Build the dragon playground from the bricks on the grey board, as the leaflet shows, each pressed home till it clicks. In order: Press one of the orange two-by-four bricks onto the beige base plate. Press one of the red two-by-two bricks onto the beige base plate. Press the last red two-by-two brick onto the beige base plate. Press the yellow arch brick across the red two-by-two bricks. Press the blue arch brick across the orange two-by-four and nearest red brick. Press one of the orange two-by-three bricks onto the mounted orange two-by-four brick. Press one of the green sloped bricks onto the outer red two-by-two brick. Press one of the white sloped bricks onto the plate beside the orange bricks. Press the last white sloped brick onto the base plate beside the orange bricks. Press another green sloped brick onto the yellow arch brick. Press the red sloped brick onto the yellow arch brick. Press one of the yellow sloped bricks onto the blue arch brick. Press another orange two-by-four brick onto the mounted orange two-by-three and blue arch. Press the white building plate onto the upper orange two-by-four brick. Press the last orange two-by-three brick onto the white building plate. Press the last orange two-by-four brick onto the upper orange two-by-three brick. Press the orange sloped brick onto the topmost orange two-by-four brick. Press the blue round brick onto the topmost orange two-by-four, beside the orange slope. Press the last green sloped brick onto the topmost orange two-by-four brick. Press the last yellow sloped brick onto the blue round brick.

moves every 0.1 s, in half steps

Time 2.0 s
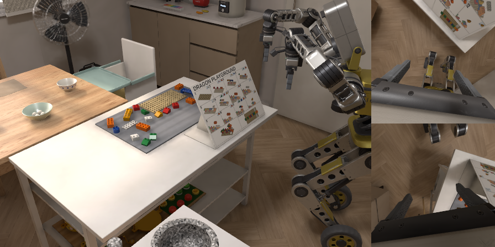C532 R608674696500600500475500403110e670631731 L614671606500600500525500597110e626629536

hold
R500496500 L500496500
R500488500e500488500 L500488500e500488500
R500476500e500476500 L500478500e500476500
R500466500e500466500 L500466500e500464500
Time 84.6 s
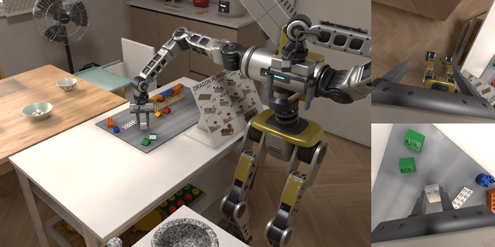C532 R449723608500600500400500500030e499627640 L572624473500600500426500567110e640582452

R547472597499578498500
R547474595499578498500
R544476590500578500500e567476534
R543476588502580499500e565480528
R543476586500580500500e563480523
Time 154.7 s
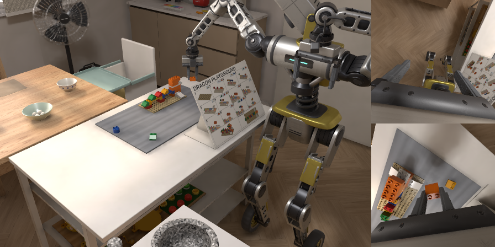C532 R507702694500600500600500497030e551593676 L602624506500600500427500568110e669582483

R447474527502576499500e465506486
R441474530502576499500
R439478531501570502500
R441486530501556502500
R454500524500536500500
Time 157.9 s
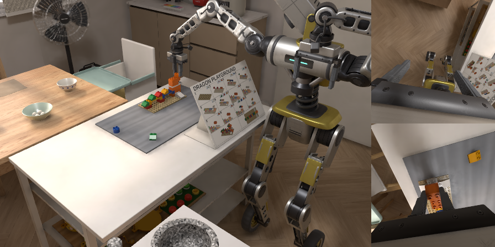C532 R488701704500600500573500431030e536603672 L602624506500600500427500568110e669582483

hold
hold
hold
R497484499
R496460495
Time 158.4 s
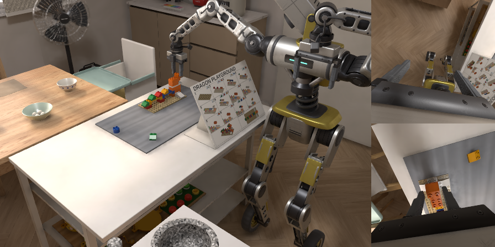C532 R487699704500600500573500431044e537602672 L601624506500600500427500568110e669582483

R487450477500490500500
R467460449498468501500
R453482429499448503500e498494496
R450508422499434503500e490510498
R454524425497426504500
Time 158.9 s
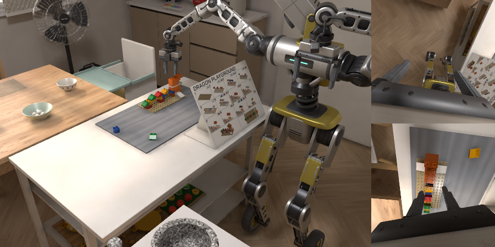C532 R478694688499600499594501467044e537599670 L602624506500600500427500568110e668582483

R457530432497422504500
R460528437500422504500
R462526443501422506500
R465526444501422506500
R466526445500424504500
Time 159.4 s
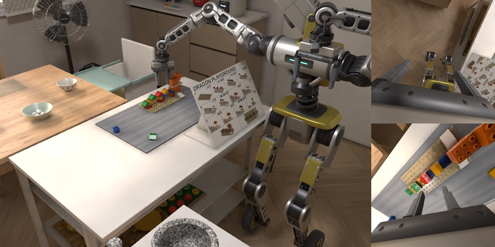C532 R467701671496600497592505539044e531607670 L602624506500600500427500568110e668582483

R464526446500424504500
R465524448501422506500
R466524447502422508500
R466524447502424508500
R466526445502424508500
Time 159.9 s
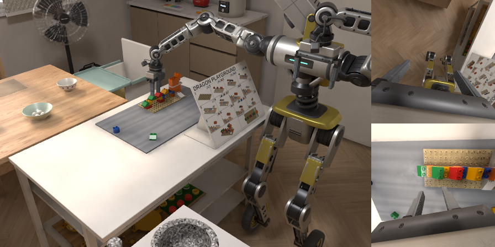C532 R458708657494600495542508590044e525618668 L602624506500600500427500568110e669582483

R465526444503422507500
R464526442503422507500
R461526441503424507500
R460530437504424509500
R458532434504426509500
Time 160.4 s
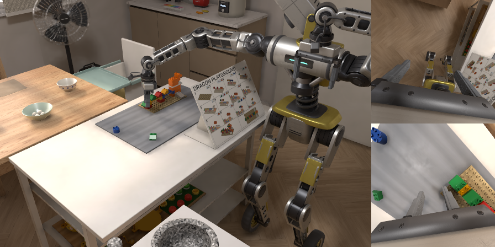C532 R448715640491599492471505596044e519634662 L602624506500600500427500568110e669582483

R460528437503434507500
R465524444503448507500
R472520455503462505500
R477516465502474504500
R484512476502484504500
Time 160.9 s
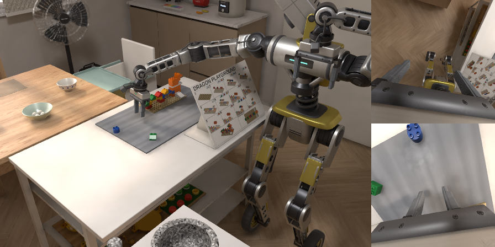C532 R440721627490599491437501577044e513648649 L602624506500600500427500568110e669582483

R493506490
hold
hold
hold
B504500500
B516500499
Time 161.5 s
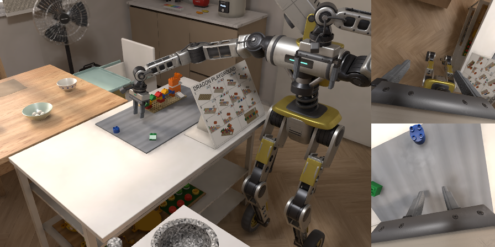C532 R439721627489599491435500576044e513648647 L601624506500600500427500568110e668582483

B531500497
B545500496
B553500496
B556500496
B553500496
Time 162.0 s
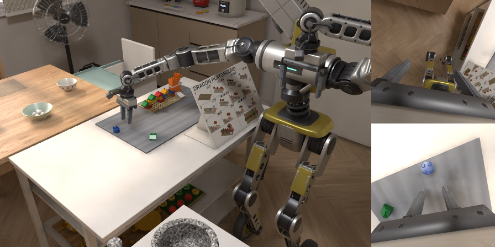C532 R423721612489599491436500577044e497648632 L584624489500600500428500569110e651582465

B544500496
B531499497
B515499499
hold
hold
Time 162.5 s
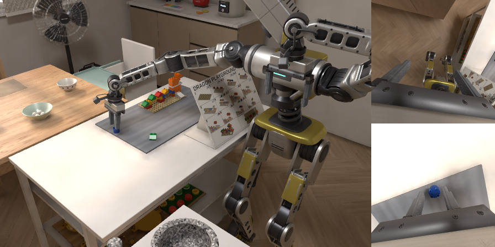C532 R413722603489599492437500578044e488648622 L573624479501600501428500570110e640582454

hold
hold
hold
hold
R502512504
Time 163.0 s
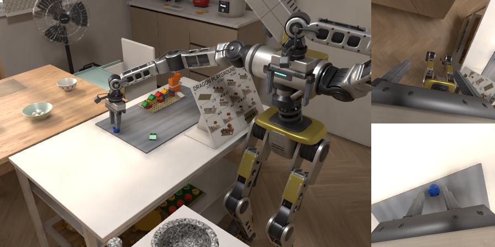C532 R414721603489599491437500578044e488648623 L574624479500600500428500570110e640582455

R503524505
R504530503
R502528499
R500522500
R498514501
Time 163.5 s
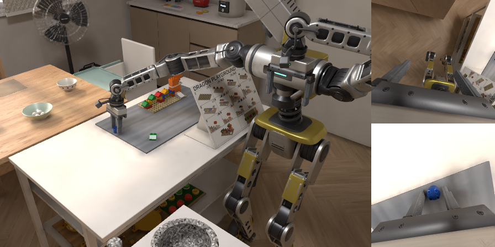C532 R414728604489599491437500578044e488652620 L574624479500600500428500570110e640582455

R500506500
hold
hold
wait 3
R501500502
hold
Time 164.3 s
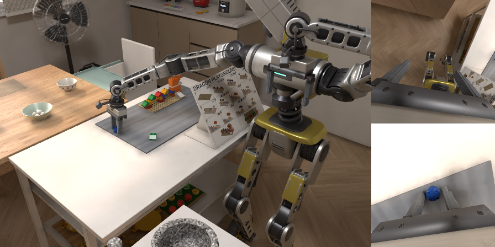C532 R414729604489599492437500578044e488652620 L574624479500600500428500570110e640582455

hold
hold
R500500500500502500460
R500500500500502500460
R500500500500500500467
hold
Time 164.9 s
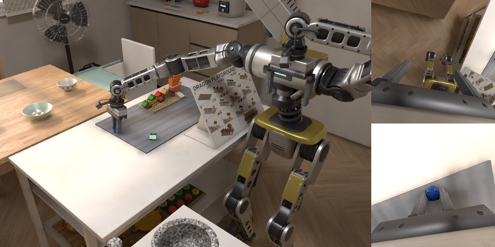C532 R414729604489599492438500578030e488652620 L574624479500600500428500570110e640582455

R509494513
R524486535
R543478559500498500500
R555470575
R565464586497496499500
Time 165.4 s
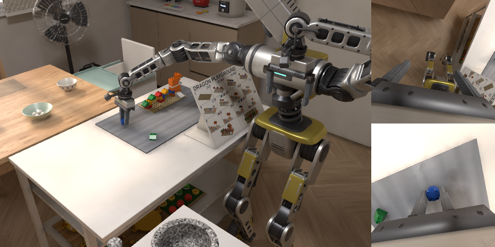C532 R424724618489599491437499577030e493641634 L573624479500600500428500570110e640582455

R569462591499496498500
R569462595500496500500
R569462595500496500500
R570462597499496498500e536426518
R569462595499494498500
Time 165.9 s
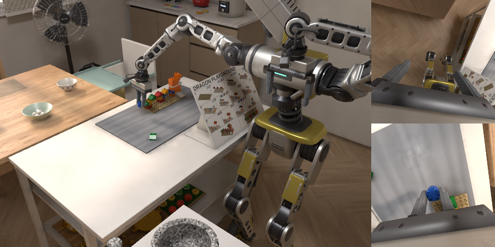C532 R443713644489599491433500574030e502613642 L574624479500600500428500570110e640582455

R569464595499494498500
R570464597500494500500
R571464594
R571464594501496497500
R569464595501494497500
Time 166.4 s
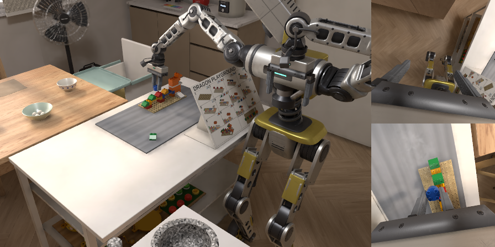C532 R462703670490599490430500571030e515603648 L574624479500600500428500570110e640582455

R570462597500494500500
R569466595500496500500
R567470590
R557480579502498499500
R548492566
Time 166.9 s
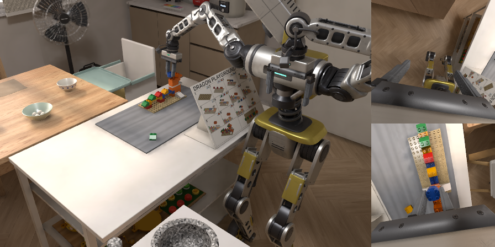C532 R479696693490599490428500569030e527603655 L574624479500600500428500570110e640582455

R534508546500498500500
R517522525
R505524511
hold
R500504500
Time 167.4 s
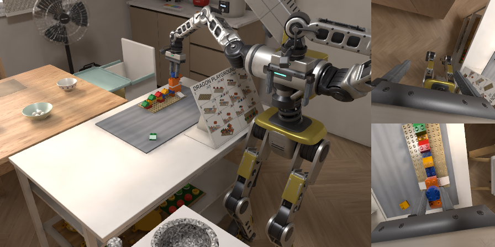C532 R483699699490599490427500569030e529608657 L573624479500600500428500570110e640582455

hold
hold
hold
R503504501
R504508503500498500500
R502508504
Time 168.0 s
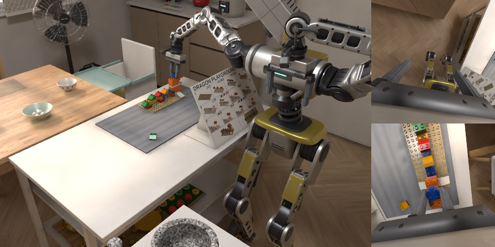C532 R483701699490599490427500568030e529609657 L574624479500600500428500570110e640582455

hold
R502500499
R504502498
hold
R500504500
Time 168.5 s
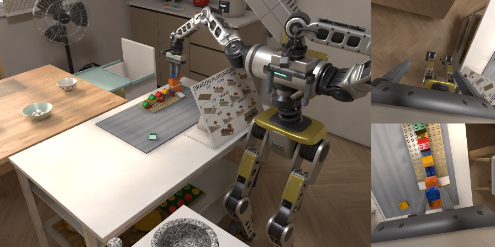C532 R484701699490599490427499568030e529609657 L574624479500600500428500570110e640582455

R498512501
R498520501
R498524501
R500522500
R500512500
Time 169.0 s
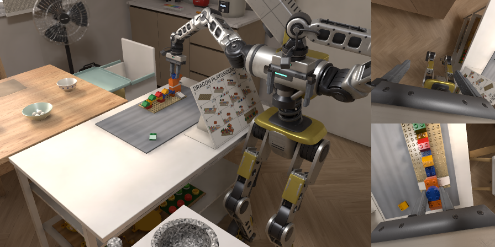C532 R484702699490599490427500568030e528610658 L574624479500600501428500570110e640582455

R498502501
R498500501
hold
hold
hold
Re514506506
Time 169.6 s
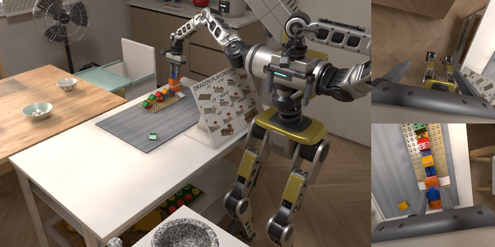C532 R483702699490599490427500568030e529610658 L574624479500600500428500570110e640582455

Re529514513
Re534520514
Re534524514
Re530524512
Re529530513
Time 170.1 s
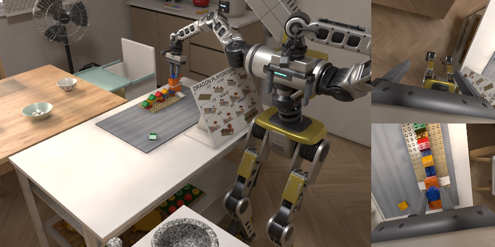C532 R483702699490599490427500568030e536615661 L573624479500600500428500570110e640582455

Re532534511
R500498500500500500500e524528508
hold
hold
R502500499500500500514
